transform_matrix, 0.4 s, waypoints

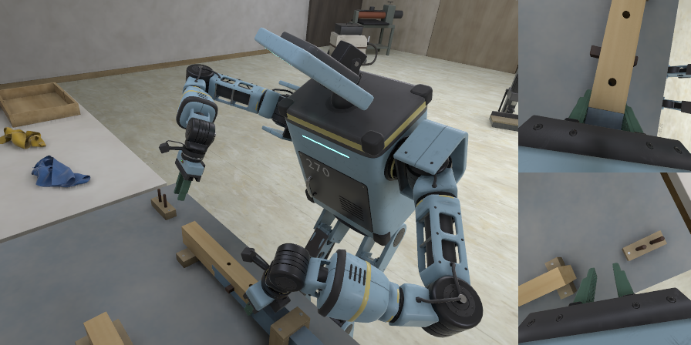R 469 -285 129, 35 -8 -93, -23 -97 0, 30. L 499 135 48, 0 -42 -91, -100 0 0, 44. Base. Camera 884 564 742, -57 -65 -50, -77 64 4
right matrix: 0.908 -0.226 0.352 0.469 -0.212 -0.974 -0.080 -0.285 0.361 -0.002 -0.933 0.129; gripper: 0.030
left matrix: -0.002 -1.000 0.000 0.499 -0.907 0.002 -0.422 0.135 0.422 -0.001 -0.907 0.048; gripper: 0.044
base: 0.000 0.000 0.000

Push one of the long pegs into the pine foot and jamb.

right matrix: 0.910 -0.293 0.293 0.475 -0.276 -0.956 -0.099 -0.382 0.309 0.009 -0.951 0.111
left matrix: -0.004 -1.000 0.000 0.500 -0.909 0.004 -0.418 0.134 0.418 -0.002 -0.909 0.048; gripper: 0.034
